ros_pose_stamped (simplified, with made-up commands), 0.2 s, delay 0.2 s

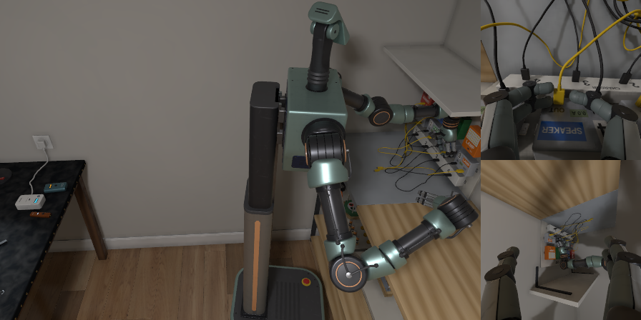R 476 -177 286, 30 76 -58, -93 36 0, 126, tips 0 -75 146, 12 74 147, -12 74 147. L 691 354 114, 13 3 -99, -16 99 0, 22, tips 0 20 129, 12 -17 130, -12 -19 131. Base. Camera -70 -1085 1096, -9 79 -60, 99 11 0
right_pose: {position: {x: 0.4756, y: -0.1770, z: 0.2860}, orientation: {x: -0.503, y: 0.732, z: 0.259, w: 0.380}}
right_gripper: {position: 0.1261}
right_thumb: {thumb_x: 0.0000, thumb_y: -0.0749, thumb_z: 0.1456}
right_index: {index_x: 0.0115, index_y: 0.0737, index_z: 0.1467}
right_middle: {middle_x: -0.0115, middle_y: 0.0737, middle_z: 0.1467}
left_pose: {position: {x: 0.6907, y: 0.3540, z: 0.1139}, orientation: {x: -0.082, y: 0.994, z: 0.008, w: 0.068}}
left_gripper: {position: 0.0216}
left_thumb: {thumb_x: 0.0000, thumb_y: 0.0205, thumb_z: 0.1295}
left_index: {index_x: 0.0115, index_y: -0.0172, index_z: 0.1297}
left_middle: {middle_x: -0.0115, middle_y: -0.0191, middle_z: 0.1306}
base: {forward: 0.0000, left: 0.0000, turn_left: 0.000}

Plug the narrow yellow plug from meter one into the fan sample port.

right_pose: {position: {x: 0.4766, y: -0.1771, z: 0.2856}, orientation: {x: -0.502, y: 0.732, z: 0.260, w: 0.380}}
right_index: {index_x: 0.0115, index_y: 0.0736, index_z: 0.1468}
right_middle: {middle_x: -0.0115, middle_y: 0.0736, middle_z: 0.1468}
left_pose: {position: {x: 0.6793, y: 0.3491, z: 0.1237}, orientation: {x: -0.085, y: 0.994, z: 0.006, w: 0.068}}
left_gripper: {position: 0.0136}
left_thumb: {thumb_x: 0.0000, thumb_y: 0.0126, thumb_z: 0.1267}
left_index: {index_x: 0.0115, index_y: -0.0156, index_z: 0.1289}
left_middle: {middle_x: -0.0115, middle_y: -0.0150, middle_z: 0.1287}
base: {forward: -0.0001, left: 0.0000, turn_left: 0.000}
